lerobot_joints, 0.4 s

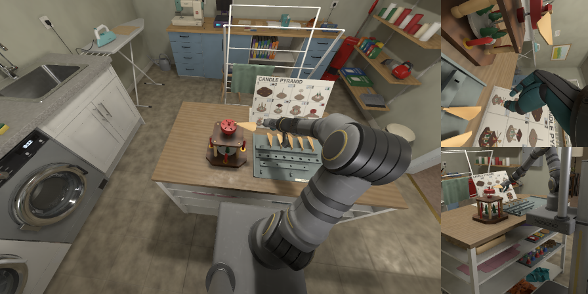R joints 30 21 19 114 81 27 -160, 556 -21 155, 54 -20 -82, 43 90 6, 5, tips 12 27 104, 13 52 105, 5 36 63. Torso joints 587. Base. Camera 12 166 709, 58 6 -81, 11 -99 0
{"j1.pos": 29.8, "j2.pos": 21.2, "j3.pos": 18.5, "j4.pos": 113.9, "j5.pos": 80.9, "j6.pos": 26.8, "j7.pos": -159.6, "grip.pos": 6, "thumb_x.pos": 12.3, "thumb_y.pos": 26.7, "thumb_z.pos": 104.3, "index_x.pos": 12.9, "index_y.pos": 52.0, "index_z.pos": 105.2, "middle_x.pos": 5.4, "middle_y.pos": 36.4, "middle_z.pos": 62.7, "t1.pos": 587.1, "forward.pos": 0.0, "left.pos": 0.0, "turn_left.pos": 0.0}

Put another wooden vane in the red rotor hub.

{"j1.pos": 41.9, "j2.pos": 28.4, "j3.pos": 26.1, "j4.pos": 114.1, "j5.pos": 76.8, "j6.pos": 30.5, "j7.pos": -173.2, "grip.pos": 6, "thumb_x.pos": 12.3, "thumb_y.pos": 26.9, "thumb_z.pos": 104.3, "index_x.pos": 12.7, "index_y.pos": 52.3, "index_z.pos": 105.0, "middle_x.pos": 5.3, "middle_y.pos": 36.4, "middle_z.pos": 62.8, "t1.pos": 586.9, "forward.pos": 0.0, "left.pos": -0.1, "turn_left.pos": 0.0}
